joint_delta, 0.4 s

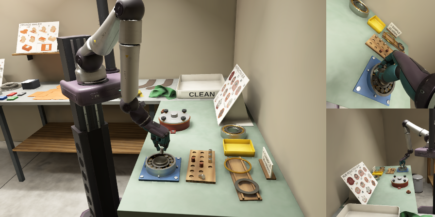R joints -11 58 -3 129 -34 -44 -3, 387 122 926, 0 0 -100, 72 70 0, 3, tips 15 35 124, 16 61 126, 6 45 62, -10 42 57, -22 42 51. Torso joints 878. Base. Camera 1113 -409 1461, -74 56 -37, 62 78 -6

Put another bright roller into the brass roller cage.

R501513499490500497499498t501511497i501490496m500500500r500500500l500500500 B500500500
